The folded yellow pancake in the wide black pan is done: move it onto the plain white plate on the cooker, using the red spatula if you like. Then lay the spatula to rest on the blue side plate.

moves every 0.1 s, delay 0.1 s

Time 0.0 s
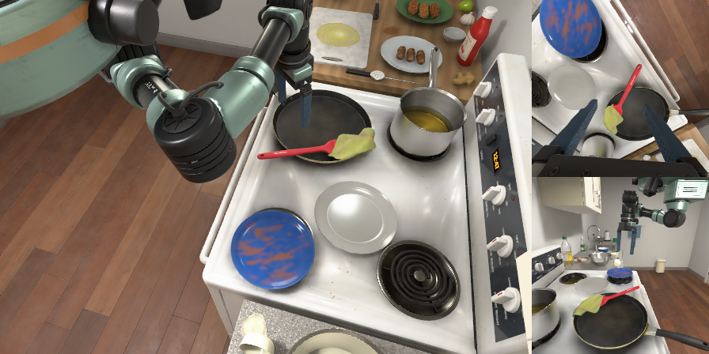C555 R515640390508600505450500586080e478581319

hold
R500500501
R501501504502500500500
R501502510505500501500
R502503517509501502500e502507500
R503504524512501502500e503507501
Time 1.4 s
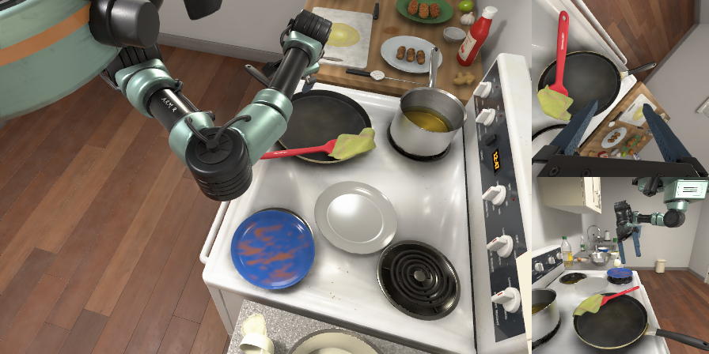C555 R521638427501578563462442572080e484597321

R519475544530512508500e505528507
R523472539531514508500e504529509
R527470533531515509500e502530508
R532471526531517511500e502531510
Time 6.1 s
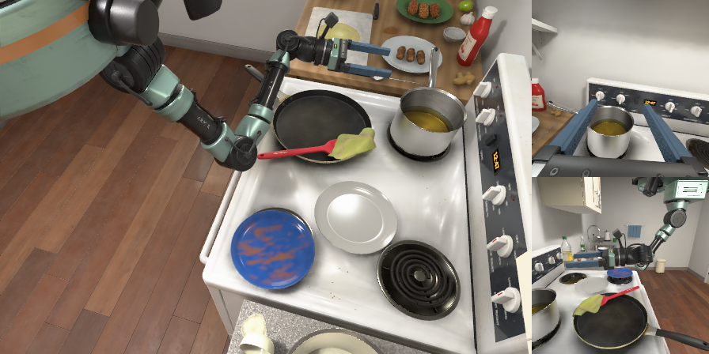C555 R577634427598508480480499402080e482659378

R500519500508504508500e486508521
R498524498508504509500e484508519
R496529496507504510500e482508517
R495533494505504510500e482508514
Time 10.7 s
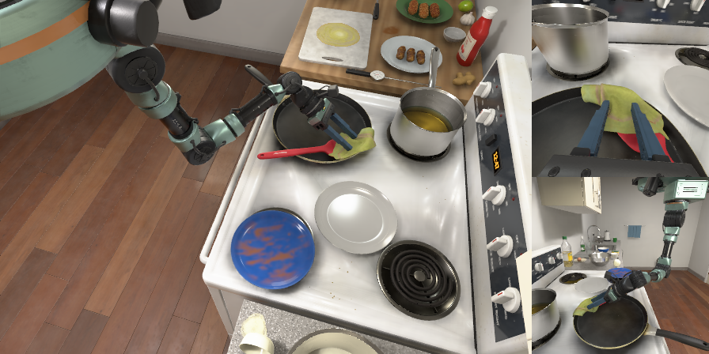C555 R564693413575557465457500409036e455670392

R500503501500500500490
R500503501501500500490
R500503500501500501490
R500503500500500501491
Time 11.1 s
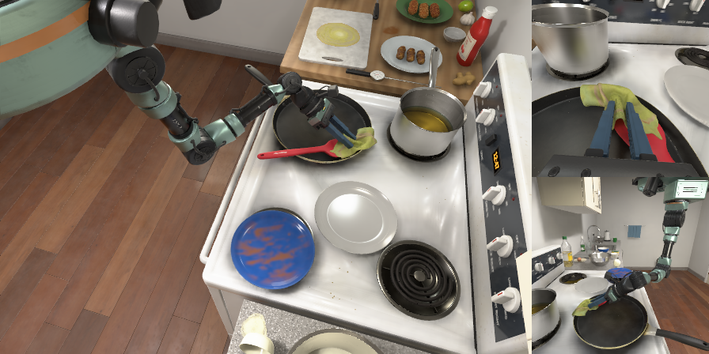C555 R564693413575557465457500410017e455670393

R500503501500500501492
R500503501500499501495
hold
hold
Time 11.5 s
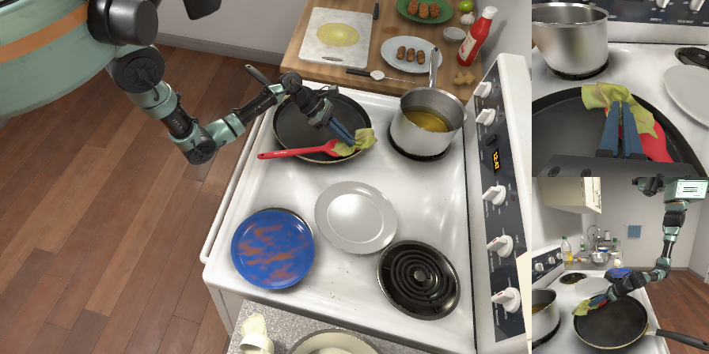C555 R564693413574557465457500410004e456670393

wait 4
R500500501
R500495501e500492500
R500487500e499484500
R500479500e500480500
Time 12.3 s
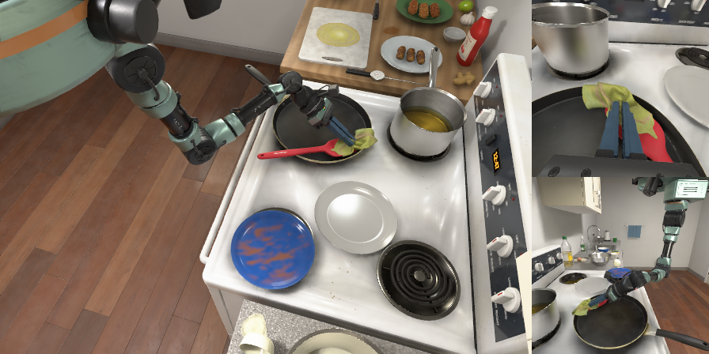C555 R564692413574557465458499409004e456669393

R500474500e501480500
R500475500e501480500
R500479500e500480500
R500480500e500480500
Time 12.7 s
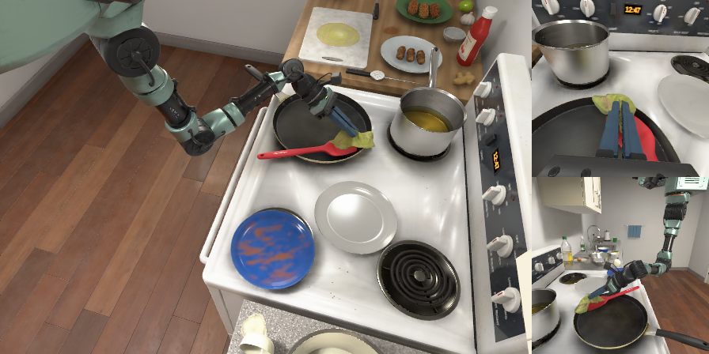C555 R563681413574558465458500409004e456660393

R500480500e500480500
R500481500e500480500
R501481500e499480500
R500481500e499480500
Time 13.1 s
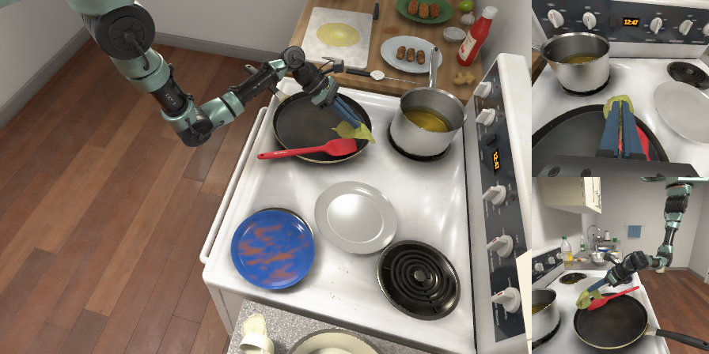C555 R563673413574558465458500409004e456651393

R500480500e500480500
R500480500e500480500
R500482500e500480500
R500487500e499480499
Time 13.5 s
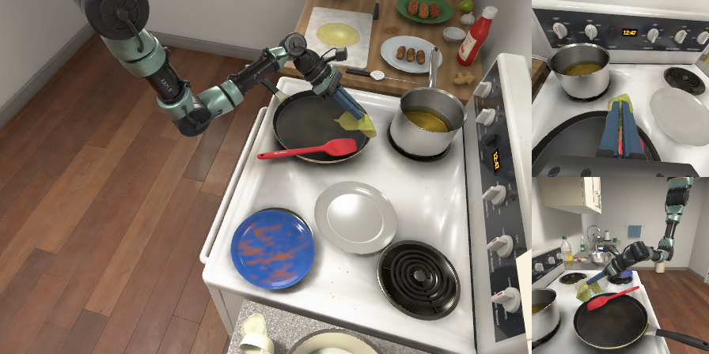C555 R564664413574558465458500409004e456642393

R500493500e499488499
hold
hold
hold
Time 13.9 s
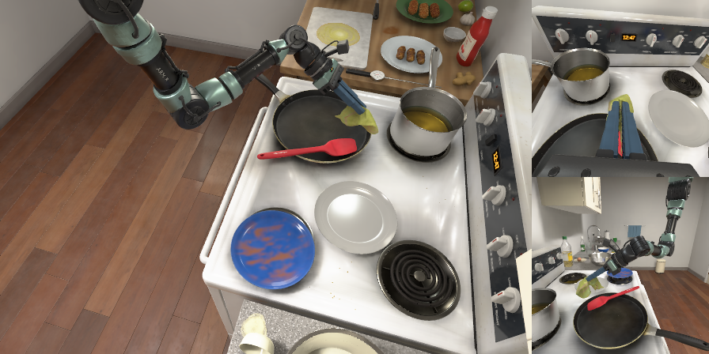C555 R564660413574558465458500409004e455636392

hold
hold
hold
R500500500
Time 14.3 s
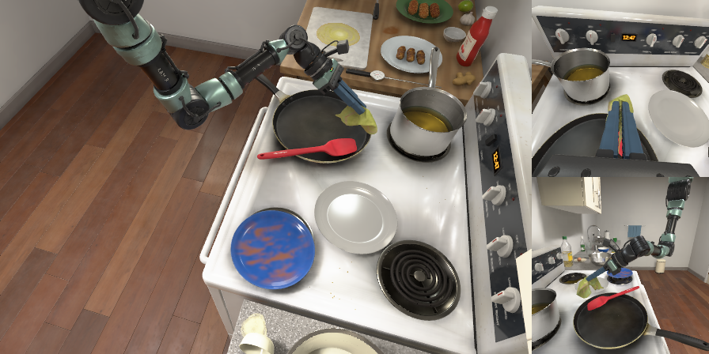C555 R564660413574558465458500409004e455636393

hold
hold
hold
hold
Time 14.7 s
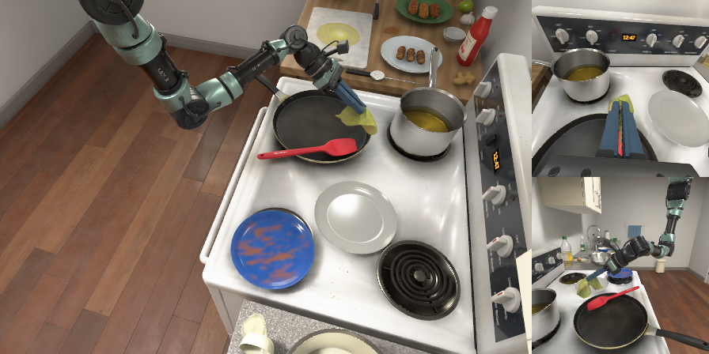C555 R564660413574558465458500409004e455636393

hold
hold
hold
hold
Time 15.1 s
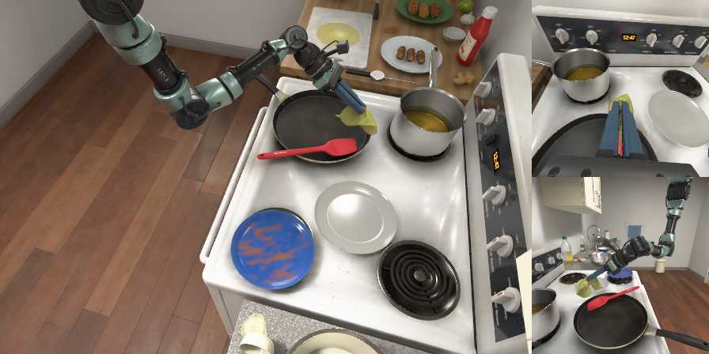C555 R564660413574558465458500409004e455636393

hold
hold
hold
hold
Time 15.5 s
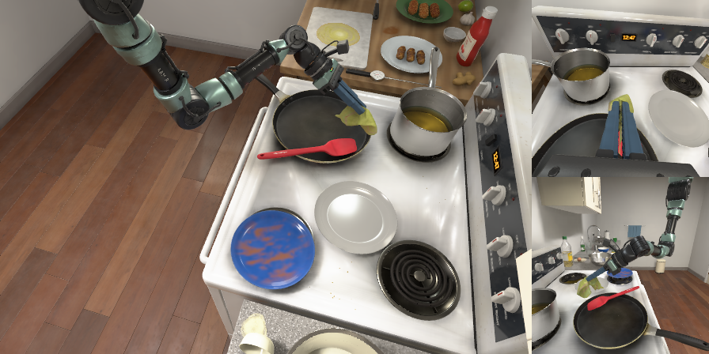C555 R564660413574558465458500409004e455636393

hold
hold
hold
hold
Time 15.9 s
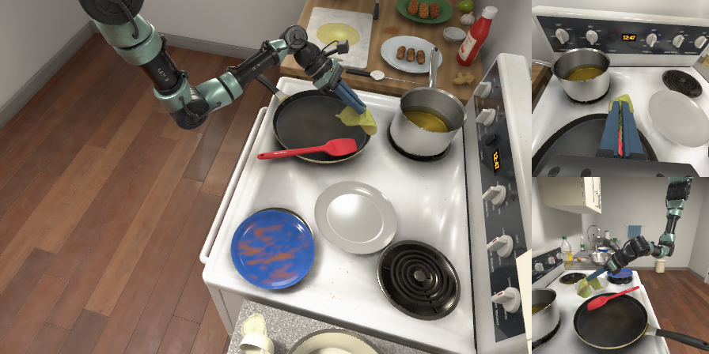C555 R564660413574558465458500409004e455636393

hold
hold
hold
hold
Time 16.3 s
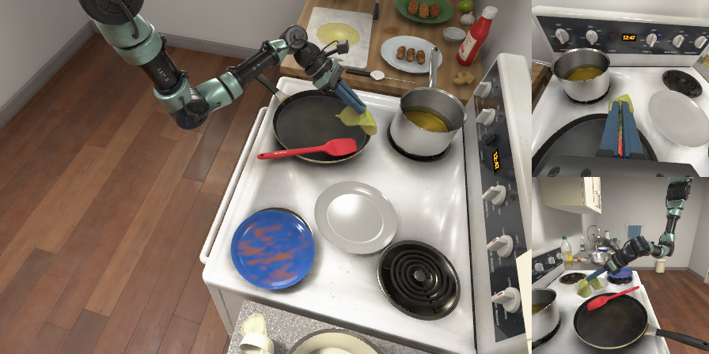C555 R564660413574558465458500409004e455636393

R501500491500502499500
R502501480500504499500
R503501467501506500500
R503502456501509500500
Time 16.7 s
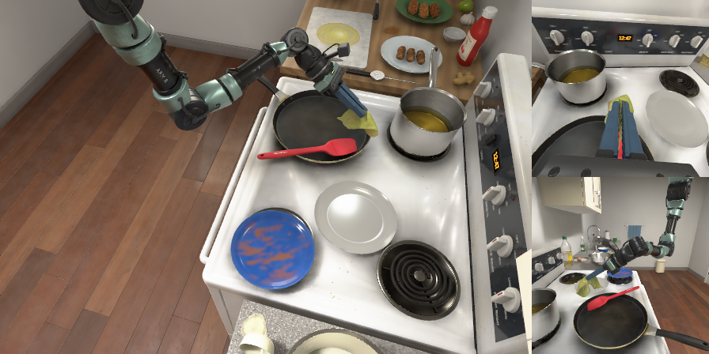C555 R564660409573557463455500411004e455637392

R504504451500510500500
R504507451499510500500
R504513453500509500500
R503519458500507499500
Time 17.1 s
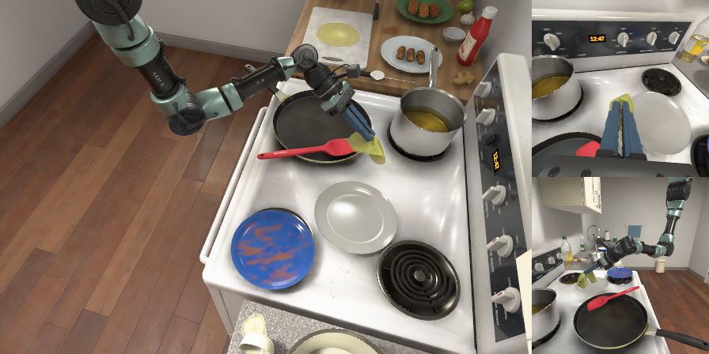C555 R565662388567557453443500418004e454637388

R503524463500506499500
R501526467500505500500
R497526473500504500500
R492525478
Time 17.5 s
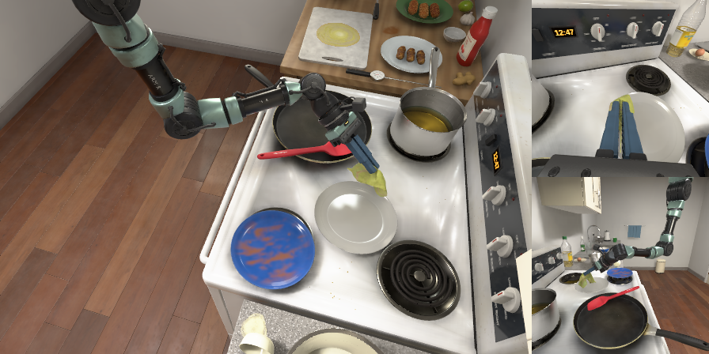C555 R567672371563557447436501424004e453638386

R489522482
R487520484
R487520485
R487520485
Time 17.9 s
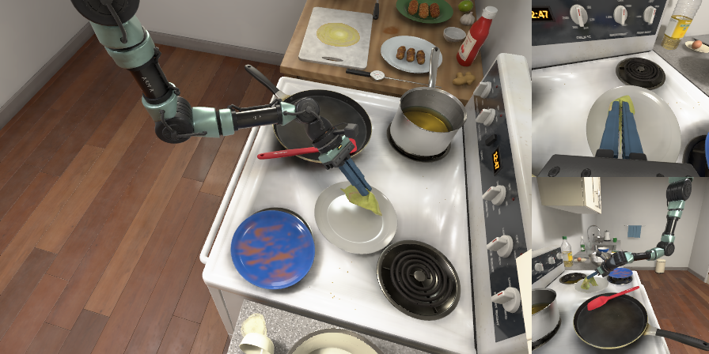C555 R562683363562557446434501425004e449638384

R487520485
R487520486
R489518488
R491514490
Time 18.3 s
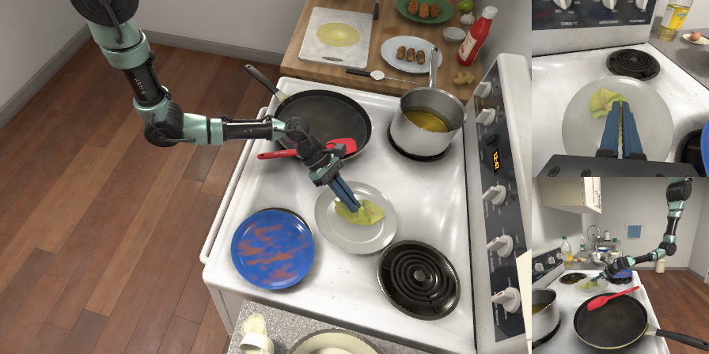C555 R556692356562557446434501425004e444639381

R494508494
R498503497500501501536
hold
R500500500500500500500
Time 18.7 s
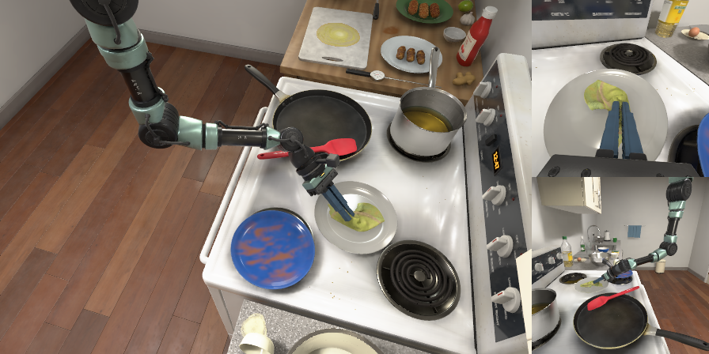C555 R554696353562557446434500425009e442639381

hold
hold
hold
hold
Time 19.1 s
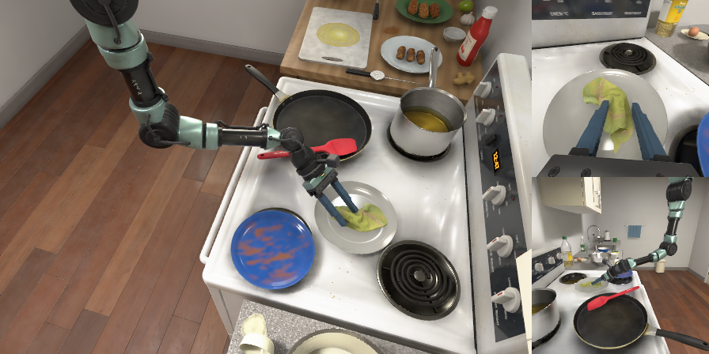C555 R554696353562557446434500425040e442639381

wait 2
R498491503
R494480506
R488470510500498500500
R482465515500496500500
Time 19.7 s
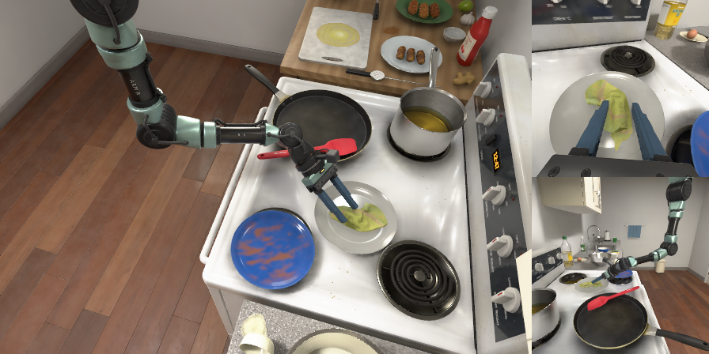C555 R553691354562557446434501425040e440639380

R476472522500491500500
R471483527500485501500e460493481
R469491528500482501500
R469495528500482500500
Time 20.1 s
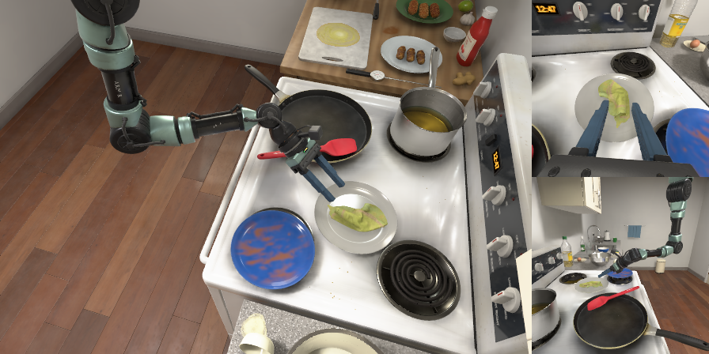C555 R542679364569558456446501416040e425637375

R469498529500482500500
R469499529500481500500
R469501529500481500500
R468504529500482501500
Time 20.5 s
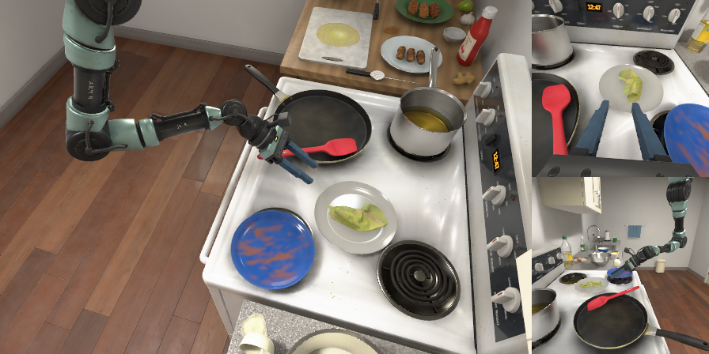C555 R528678377578558477471500404040e409630365

R468507529500482501500
R468508529500481500500
R468510529500482500500
R470511527500483500500
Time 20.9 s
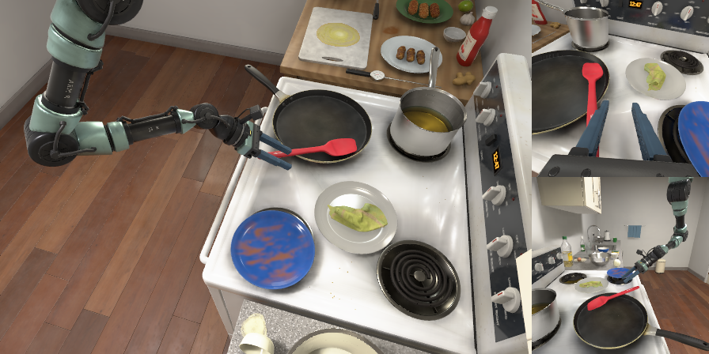C555 R514680390581559499499500400040e399621355

R477510521500487501500
R484507514500491501500
R491504507500495500500
hold
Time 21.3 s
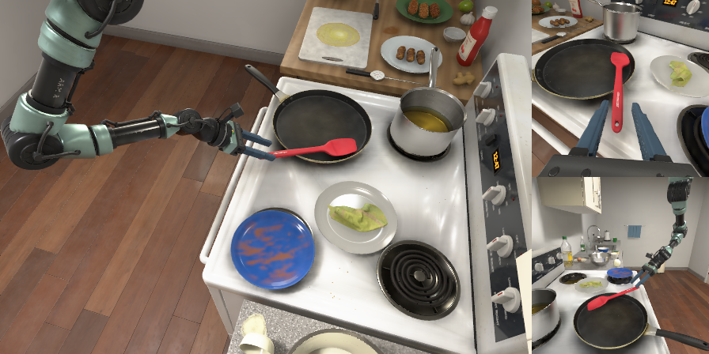C555 R504684399579559516519500402040e396617350

hold
hold
R505504501
R510509502
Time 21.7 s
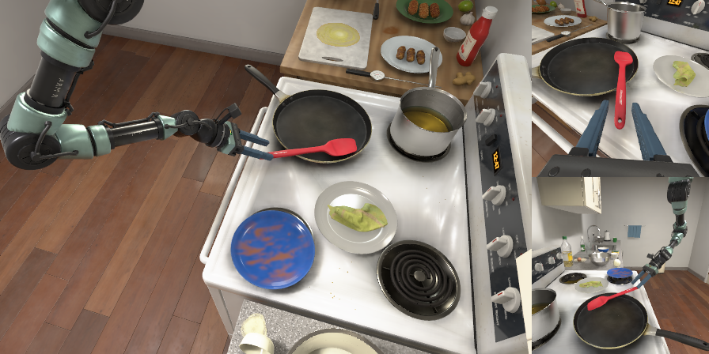C555 R503685400579559517521500402040e396616350

R513512502
R515514502
R513513502500499500500
R510510502
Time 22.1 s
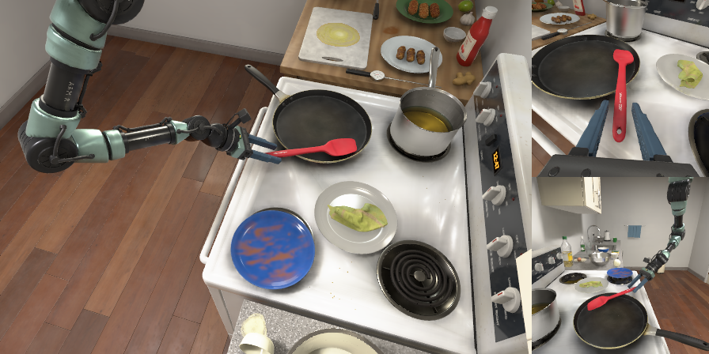C555 R509690401579559517521500402040e401621352

R505506501
hold
R500500500
R500500500500500500460
hold
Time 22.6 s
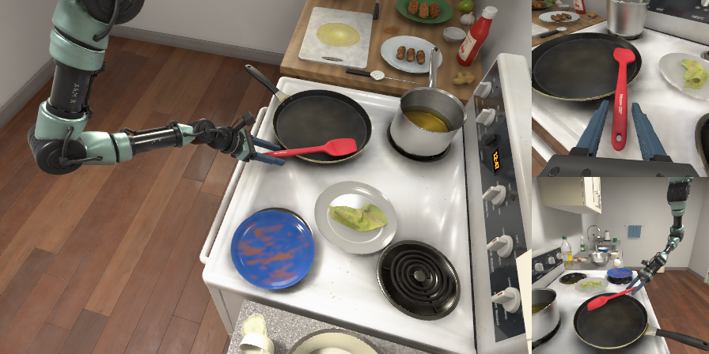C555 R511692401579559518522500402040e404623352

hold
hold
hold
hold
hold
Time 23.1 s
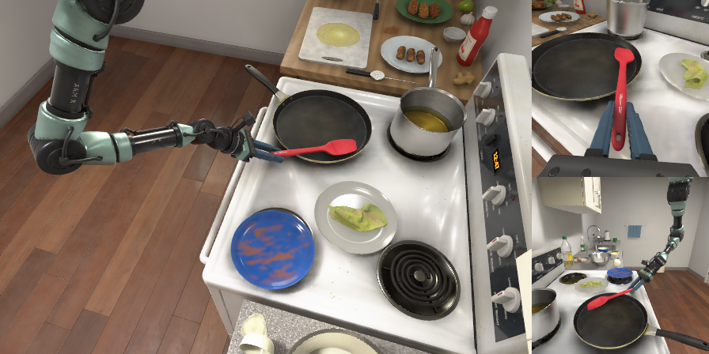C555 R511692401579559517522500402019e404623352

hold
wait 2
R500491500
R499482498501501498500
R496474491501505496500
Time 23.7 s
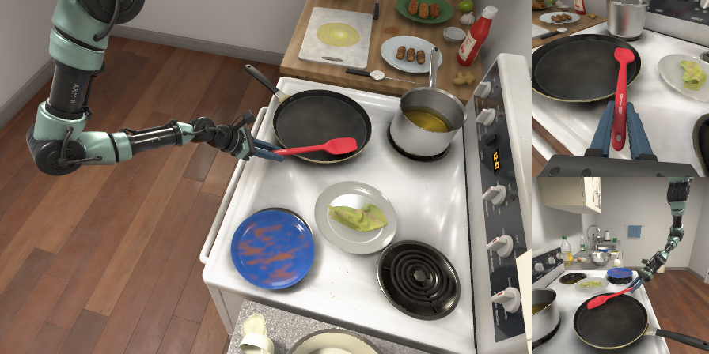C555 R511690401579559517522500402019e404623351

R491471482501509495500
R486480472500512497500e465483522
R482492466500515498500e464483532
R481498464500517498500e467484538
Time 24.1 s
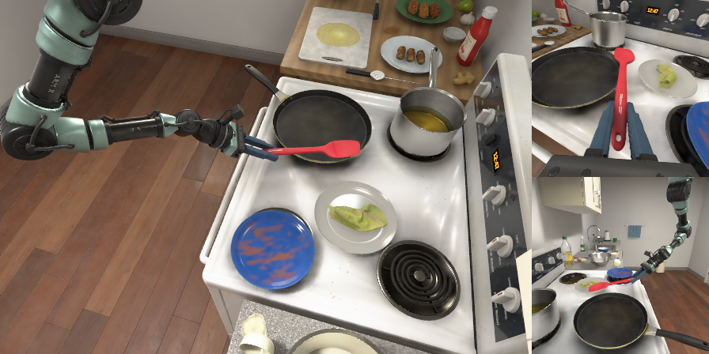C555 R506680391583555505507500400019e393616356

R480500464500517499500e473485541
R480500463500517499500
R480500463500517499500
R479501464500517499500
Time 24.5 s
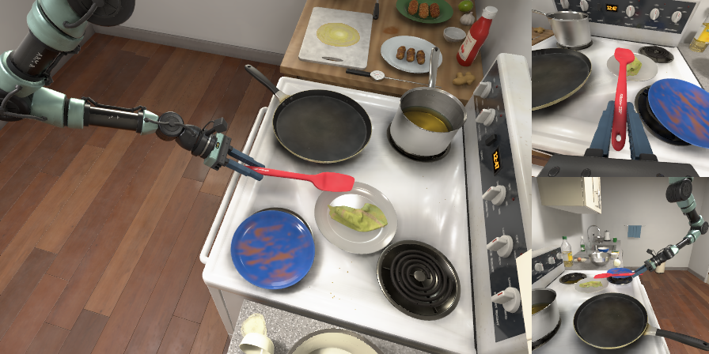C555 R497680375583553483480500402019e380609373

R478501463499517499500
R478502463499516499500
R479504464500515499500
R481510466500511499500
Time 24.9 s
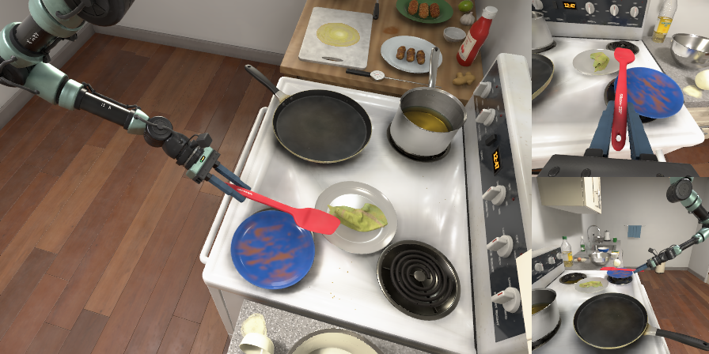C555 R487681359577552463457500410019e377605391

R483516471500506500500
R487516478500503500500
R491512486
R496506493
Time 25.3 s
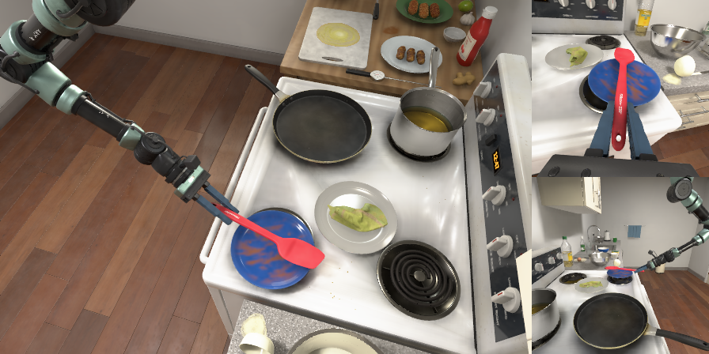C555 R480687348574552457449501414019e378606395

R499502498
hold
hold
R500504499
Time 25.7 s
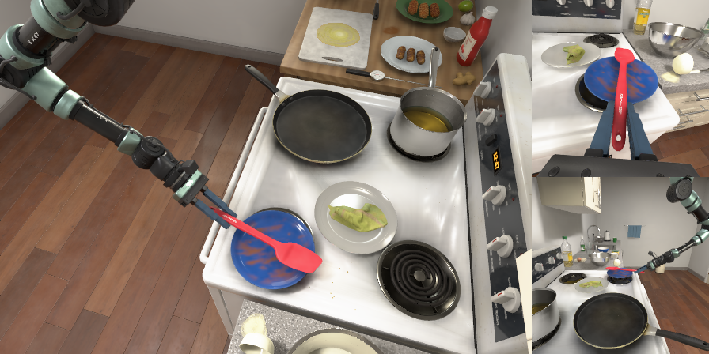C555 R479688347574552457449501414019e378606391

R501509499
R501510499499500500500
R501509499
R501506500
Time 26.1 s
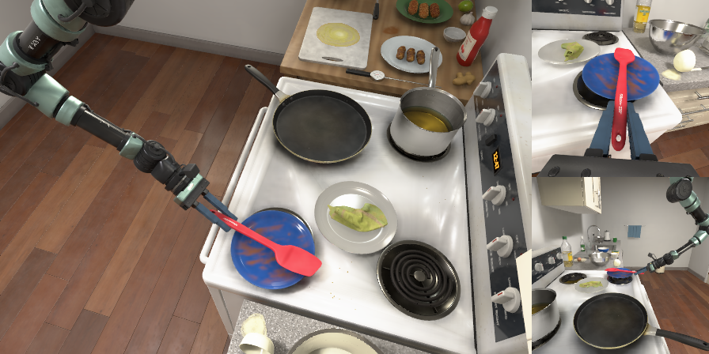C555 R480692346574552456449500414019e379608388

hold
hold
hold
R500500500500500500522
hold
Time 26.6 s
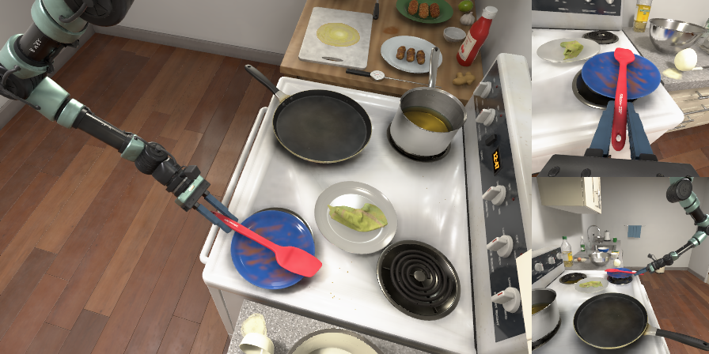C555 R480693346574552456449500414019e379609387

hold
hold
hold
hold
R498496501
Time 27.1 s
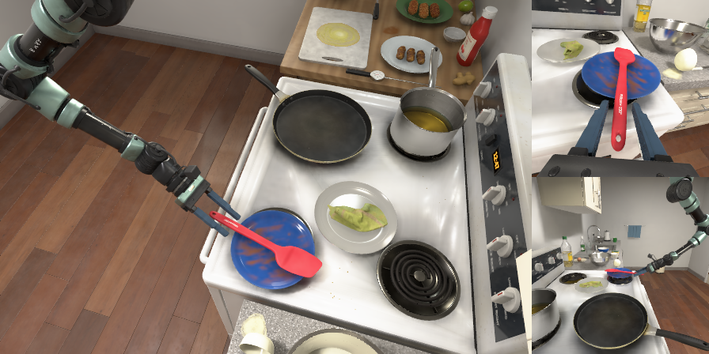C555 R480693346574551456449500414041e379609387

R496490502
R494483503501500501509
R493475504501500502500e494483534
R494474504501500503524e494482528
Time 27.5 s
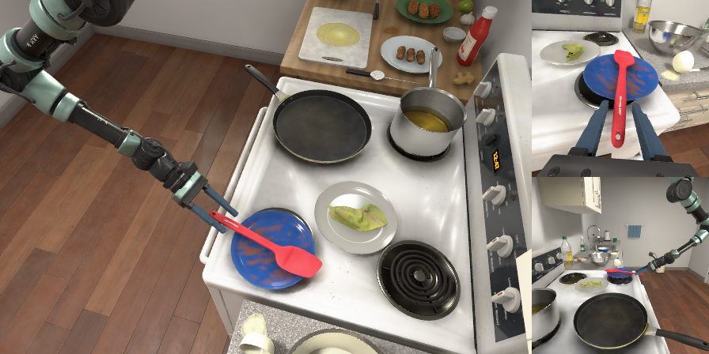C555 R478689347573552456449500414047e377605390

R498483502501500502500e498489518
R501493500e502497511
Re502500506
hold
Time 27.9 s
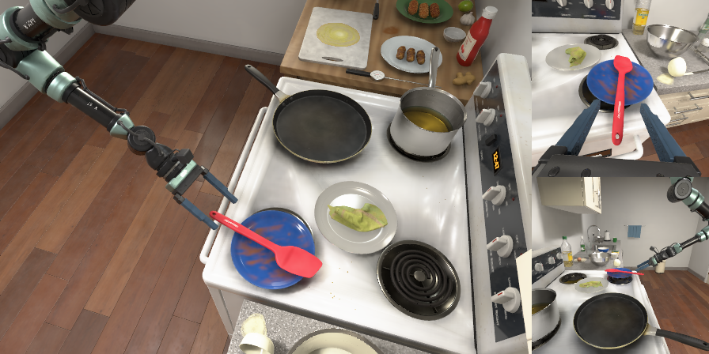C555 R477681348572555457449500414071e376600400

hold
R500498500
R500491500e500491500
R500483500e501482502
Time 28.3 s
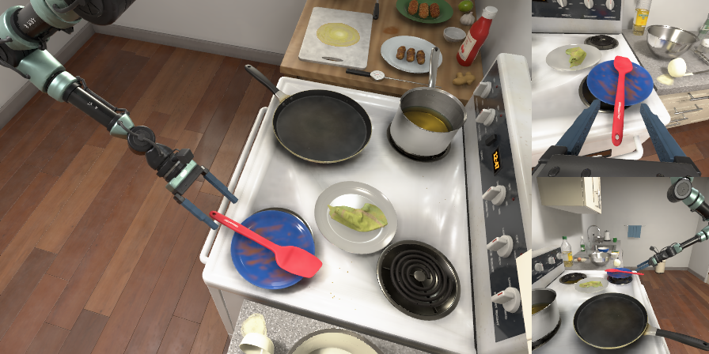C555 R477681348572555457449500414071e376600400

R500478500e500477500
R500476500e498477498
R500477500e497478497
R500482500e500481500
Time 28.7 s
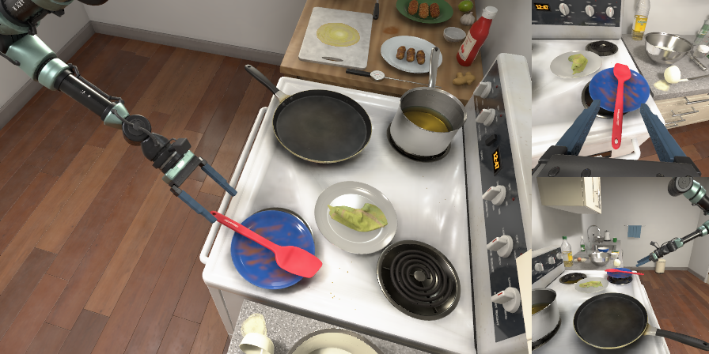C555 R477671348572555457449500414071e376591399

R500489500e503487505
Re503496505
hold
hold
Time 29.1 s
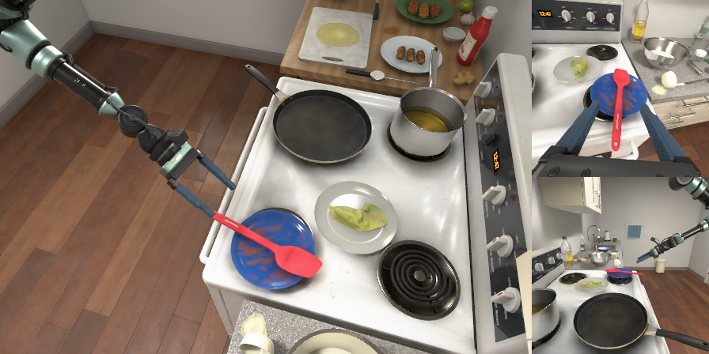C555 R477666348572555457449500414071e377585400

hold
hold
hold
hold
